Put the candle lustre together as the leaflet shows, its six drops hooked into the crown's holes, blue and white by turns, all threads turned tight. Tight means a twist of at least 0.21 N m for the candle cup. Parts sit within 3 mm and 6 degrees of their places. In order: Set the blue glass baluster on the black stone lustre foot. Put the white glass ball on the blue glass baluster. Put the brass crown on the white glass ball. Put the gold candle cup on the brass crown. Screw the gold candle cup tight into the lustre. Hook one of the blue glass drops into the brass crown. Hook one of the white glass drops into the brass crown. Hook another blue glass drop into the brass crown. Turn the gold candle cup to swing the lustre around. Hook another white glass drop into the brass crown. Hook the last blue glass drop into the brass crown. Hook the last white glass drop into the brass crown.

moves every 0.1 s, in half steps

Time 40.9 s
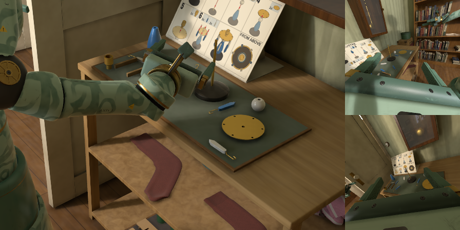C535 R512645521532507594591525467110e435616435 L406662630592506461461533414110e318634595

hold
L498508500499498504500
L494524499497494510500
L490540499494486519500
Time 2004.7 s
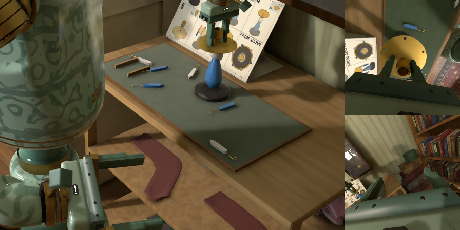C535 R498645409595507531529525408110e376632409 L537689621500600499420500440029e491582642

L500500500500500500471
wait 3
L500502500
hold
hold
L500502500500500500515
hold
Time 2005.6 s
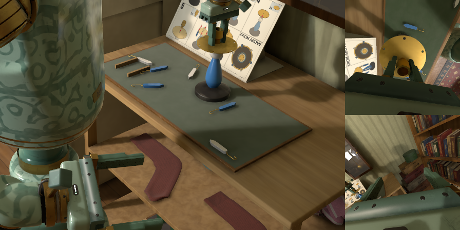C535 R498645409595507531529525408110e376632409 L537689621500600499420500440043e491582642

hold
hold
L500500500500500500460
L500500500500500500460
L500500500500500500460
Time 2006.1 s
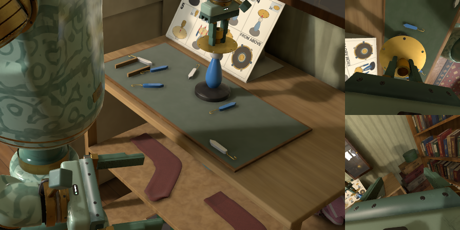C535 R498645409595507531529525408110e376632409 L537689621500600499420500440029e491582642

L500500502500500500490
L500500502500500500490
L500500500500500500490
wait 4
L500502502
hold
hold
hold
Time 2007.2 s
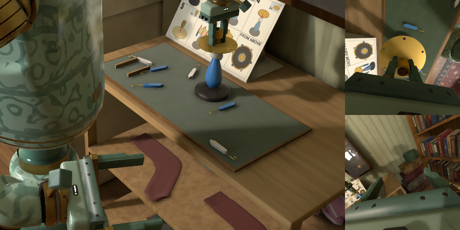C535 R498645409595507531529525408110e376632409 L537689621500600499420500440029e492582642

L500502500500500500515
hold
hold
hold
L498500500500500500460
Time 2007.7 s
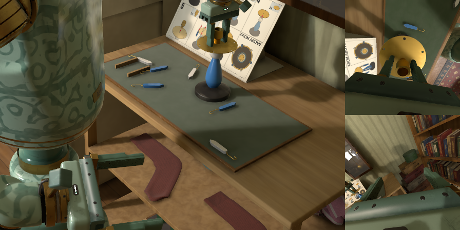C535 R498645409595507531529525408110e376632409 L537689621500600499420500440044e492582642

L498500502500500500460
L500500500500500500461
hold
hold
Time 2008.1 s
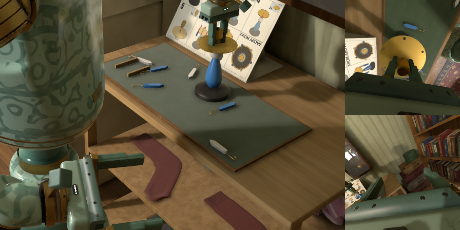C535 R498645409595507531529525408110e376632409 L537689621500600499420500440029e492581642

hold
hold
hold
L500502500
hold
hold
L500502500498500500515
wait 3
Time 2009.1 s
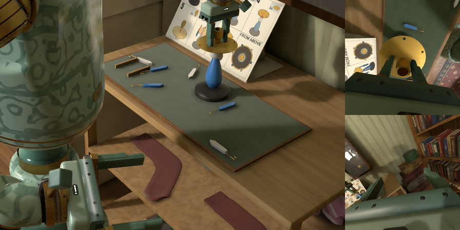C535 R498645409595507531529525408110e376632409 L537689621500600499420499440044e491582642

L500500502500500500460
L500500502500500500460
L498502500500500500461
hold
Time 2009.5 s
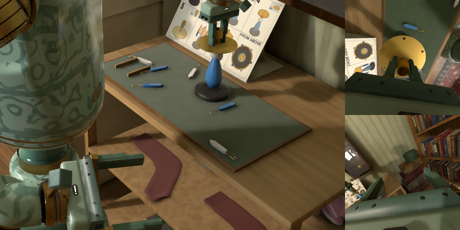C535 R498645409595507531529525408110e376632409 L537689621500600499420499440029e491582642

hold
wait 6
L500502502500500500515
hold
hold
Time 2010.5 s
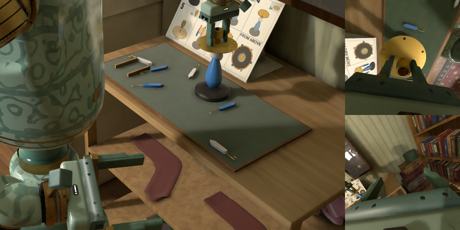C535 R498645409595507531529525408110e376632409 L537689621500600499420499440044e491582642

L498500500
L498500500500500500460
L500500500500500500460
L500500500500500500467
hold
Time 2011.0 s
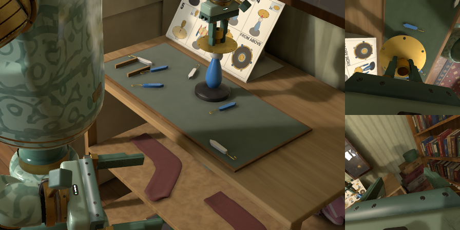C535 R498645409595507531529525408110e376632409 L537689621500600499420500440029e491582642

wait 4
L500502500
hold
hold
L500502500500500500515
hold
hold
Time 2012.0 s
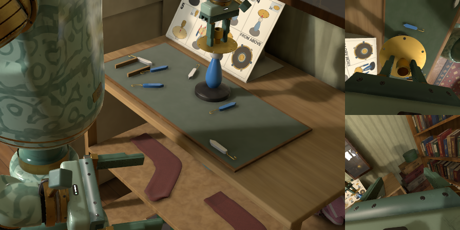C535 R498645409595507531529525408110e376632409 L537689621500600499420500440044e491582642

hold
L500500500500500500460
L500500500500500500460
L500500500500500500471
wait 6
L500502500
hold
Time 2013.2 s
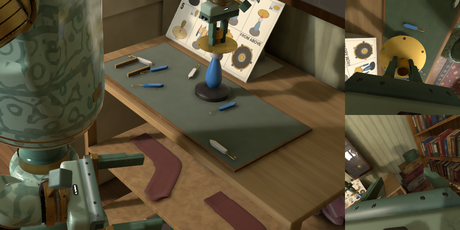C535 R498645409595507531529525408110e376632409 L537689621500600499420500440029e491581642

hold
L500502500500500500515
hold
hold
hold
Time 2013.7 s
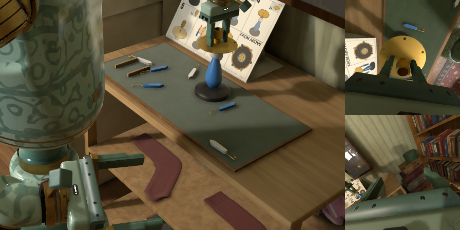C535 R498645409595507531529525408110e376632409 L537689621500600499420500440044e492581642

L498500500500500500460
L498500500500500500460
L500502500500500500468
hold
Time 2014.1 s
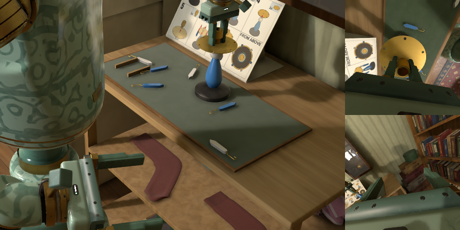C535 R498645409595507531529525408110e376632409 L537689621500600499420500440029e492581642

hold
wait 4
L500502500500500500515
hold
hold
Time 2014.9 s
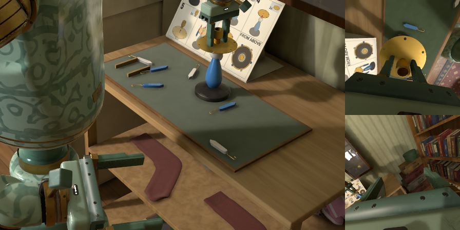C535 R498645409595507531529525408110e376632409 L537689621500600499420500440044e492581642

L498500500
L498500500498500500460
L500500500498500500460
L500500502500500500464
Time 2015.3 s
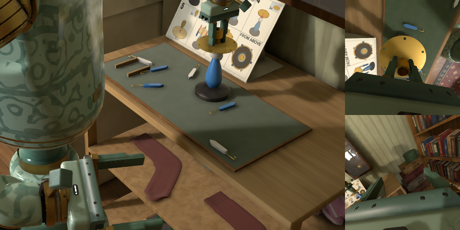C535 R498645409595507531529525408110e376632409 L537689621500600499420499440029e491582642

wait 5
L500502500
hold
hold
L500502502500500500515
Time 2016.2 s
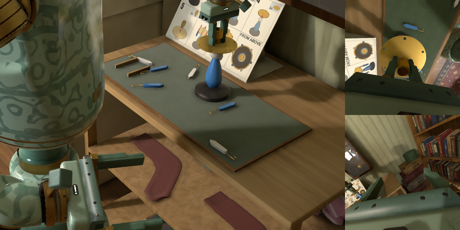C535 R498645409595507531529525408110e376632409 L537689621500600499420499440029e491582642

hold
hold
hold
L500500500500500500460
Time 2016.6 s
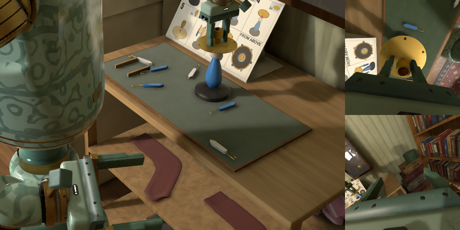C535 R498645409595507531529525408110e376632409 L537689622500600499420499440044e491582642

L500500500500500500460
L500500500500500500471
L500500500
hold
hold
L500502500
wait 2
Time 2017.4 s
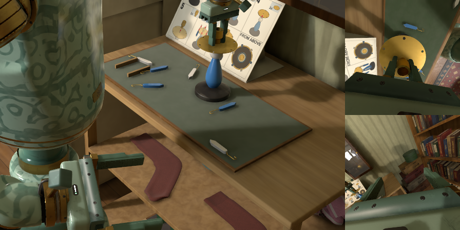C535 R498645409595507531529525408110e376632409 L537689621500600499420500440029e491582642

L500502500500500500515
hold
hold
hold
L500500500500500500460
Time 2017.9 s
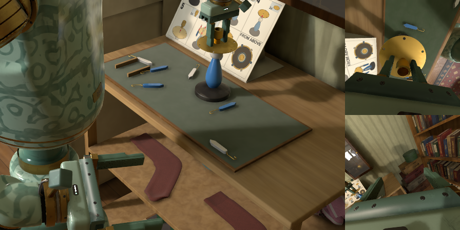C535 R498645409595507531529525408110e376632409 L537689621500600499420500440044e492581642

L500500500500500500460
L500500500500500500471
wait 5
L500502500
hold
hold
L500502500500500500515
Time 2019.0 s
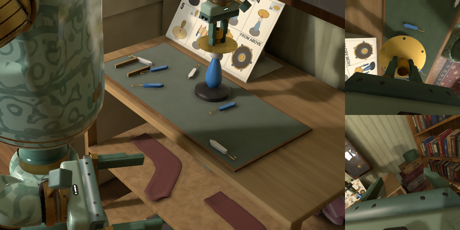C535 R498645409595507531529525408110e376632409 L537689621500600499420500440034e492581642

hold
hold
hold
L498500500498500500460
L498500500498500500460
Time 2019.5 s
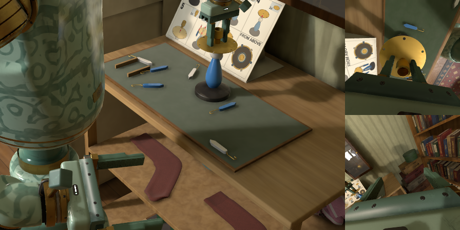C535 R498645409595507531529525408110e376632409 L537689621500600499420499440029e491582642

L500500500500500500460
L500502500500500500490
L500502500500500500490
L500502500500500500490
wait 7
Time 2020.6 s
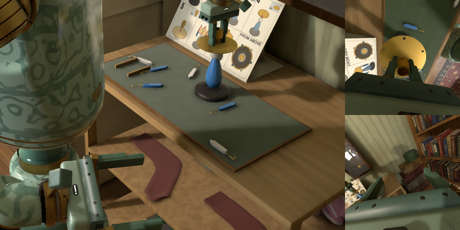C535 R498645409595507531529525408110e376632409 L537689621500600499420499440029e491582642

L500502500500500500515
hold
hold
hold
L498500502500500500460
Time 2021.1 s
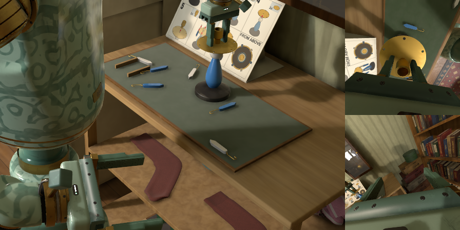C535 R498645409595507531529525408110e376632409 L537689621500600499420499440044e492582642

L500500502500500500460
L500500500500500500460
L500500500500500500490
L500500500500500500490
L500500500500500500490
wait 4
L500502500
hold
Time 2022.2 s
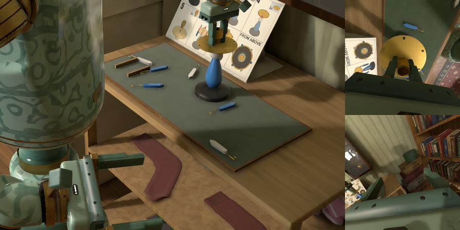C535 R498645409595507531529525408110e376632409 L537689621500600499420500440029e491581642

hold
L500502500500500500515
hold
hold
hold
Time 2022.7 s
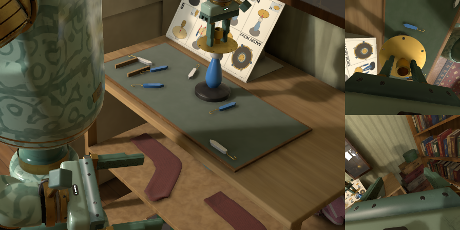C535 R498645409595507531529525408110e376632409 L537689621500600499420500440044e492581642

L500500500500500500460
L500500500500500500460
L500502500500500500471
hold
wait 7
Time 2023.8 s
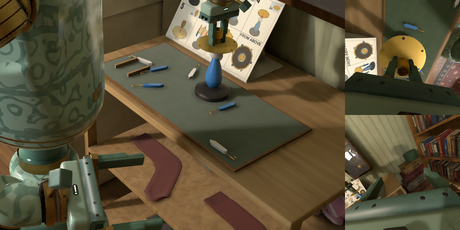C535 R498645409595507531529525408110e376632409 L537689621500600499420500440029e492581642

L500502500500500500515
hold
hold
hold
L500500500500500500460
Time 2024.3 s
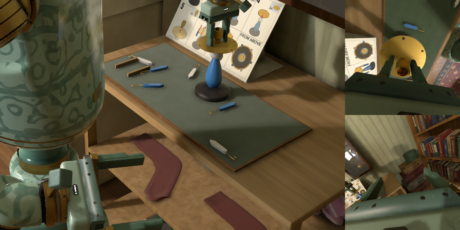C535 R498645409595507531529525408110e376632409 L537689621500600499420500440044e492581642

L500500500500500500460
L500500500500500500471
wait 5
L500502500
hold
hold
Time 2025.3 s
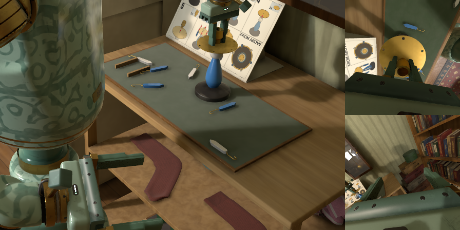C535 R498645409595507531529525408110e376632409 L537689621500600499420500440029e492581642

L500502500498500500515
hold
L498500502
hold
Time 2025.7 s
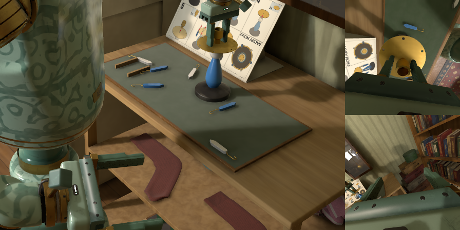C535 R498645409595507531529525408110e376632409 L537689621500600499420499440044e491582642

hold
hold
L500500500500500500460
L500500500500500500460
L500502500500500500471
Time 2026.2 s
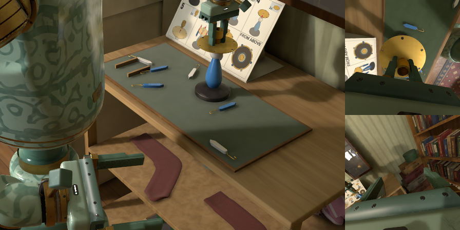C535 R498645409595507531529525408110e376632409 L537689621500600499420499440029e491582642

L500500500500500500500
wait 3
L500502500
hold
hold
L500502500500500500515
hold
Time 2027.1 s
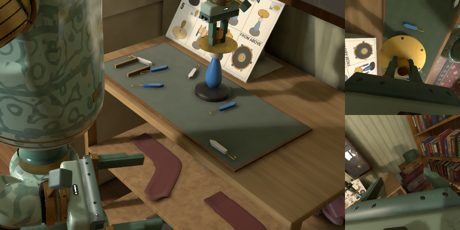C535 R498645409595507531529525408110e376632409 L537689621500600499420499440034e491582642

hold
hold
L500500500500500500460
L500500500500500500460
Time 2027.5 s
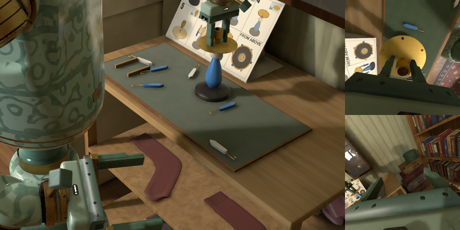C535 R498645409595507531529525408110e376632409 L537689621500600499420500440029e491581642

L500502500500500500460
L500502500500500500490
L500502500500500500490
L500502500500500500490
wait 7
L500502500500500500515
hold
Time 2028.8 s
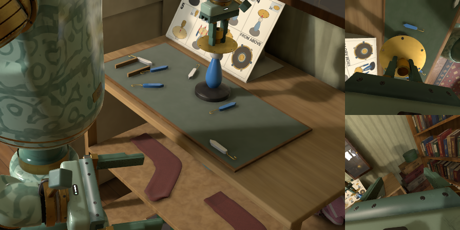C535 R498645409595507531529525408110e376632409 L537689621500600499420500440037e492581642

hold
hold
L498500500500500500460
L498500500500500500460
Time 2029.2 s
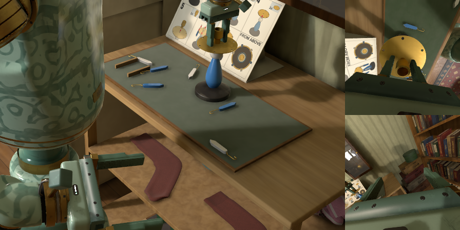C535 R498645409595507531529525408110e376632409 L537689621500600499420500440029e492581642

L500500500500500500460
L500502500500500500490
L500502500500500500490
L500502500500500500490
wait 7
L500502500500500500515
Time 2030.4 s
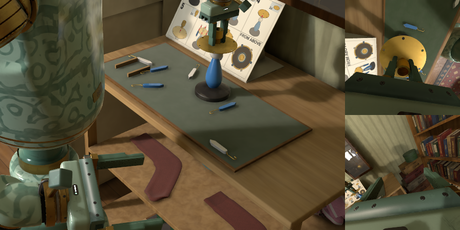C535 R498645409595507531529525408110e376632409 L537689621500600499420500440029e492581642

hold
hold
hold
L500500502500500500460
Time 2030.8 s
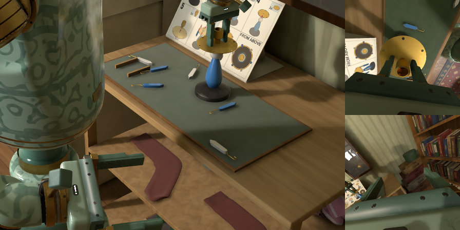C535 R498645409595507531529525408110e376632409 L537689621500600499420500440042e492581642

L500500502500500500460
L500502500500500500471
hold
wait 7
L500502500500500500515
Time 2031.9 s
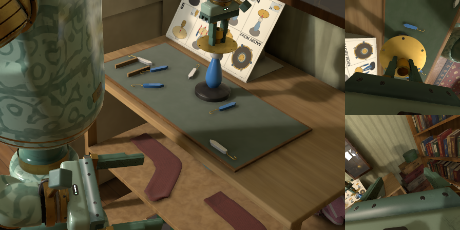C535 R498645409595507531529525408110e376632409 L537689621500600499420500440029e492581642

hold
hold
hold
L498500500498500500460
L498500500498500500460e493510507
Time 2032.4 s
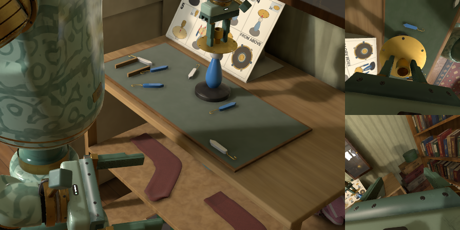C535 R498645409595507531529525408110e376632409 L537689621500600499420499440044e492581642

L500500502500500500460
L500500500500500500490
L500500500500500500490
L500500500500500500490
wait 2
L500502500
hold
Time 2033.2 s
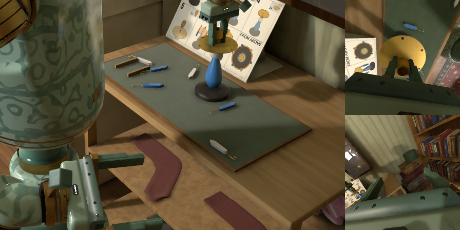C535 R498645409595507531529525408110e376632409 L537689621500600499420499440029e491582643

hold
L500502500500500500515
hold
hold
hold
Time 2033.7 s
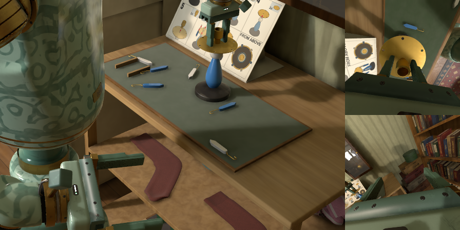C535 R498645409595507531529525408110e376632409 L537689621500600499420499440044e491582643

L498500500500500500460
L498500500500500500460
L500500500500500500461
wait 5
L500502500
hold
hold
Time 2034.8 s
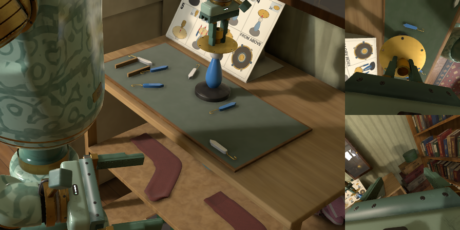C535 R498645409595507531529525408110e376632409 L537689621500600499420500440029e491582642

L500502500500500500515
hold
hold
hold
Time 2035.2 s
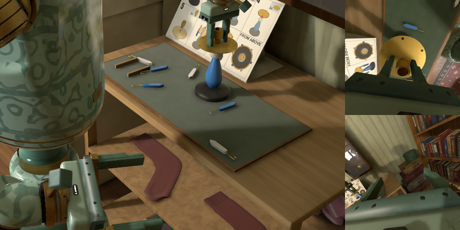C535 R498645409595507531529525408110e376632409 L537689621500600499420500440044e491582642

L498500502500500500460
L498500502500500500460
L500500500500500500471
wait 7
L500502500
hold
hold
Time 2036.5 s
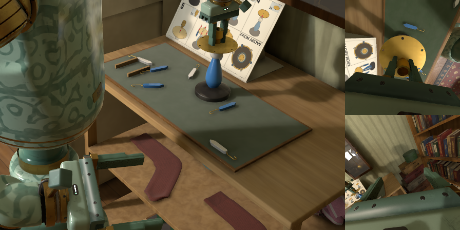C535 R498645409595507531529525408110e376632409 L537689621500600499420500440029e491582642

L500502500500500500515
hold
hold
hold
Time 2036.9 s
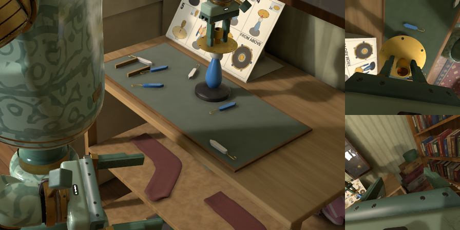C535 R498645409595507531529525408110e376632409 L537689621500600500420500440044e491582642

L498500500498500500460
L500500500498500500460
L500500500500500498468
hold
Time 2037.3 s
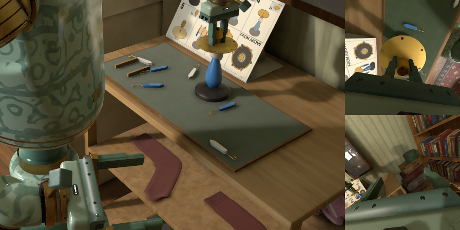C535 R498645409595507531529525408110e376632409 L537689621501600499420500440029e491582643

L500502500500500500500
hold
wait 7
L500502500500500500515
hold
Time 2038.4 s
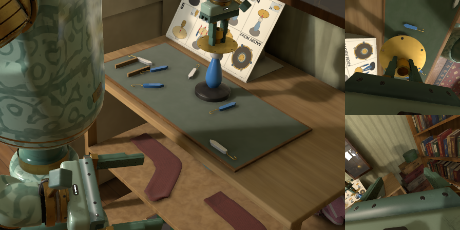C535 R498645409595507531529525408110e376632409 L537689621500600499420500440029e491582643

hold
hold
hold
L500500502500500500460
L498500502500500500460
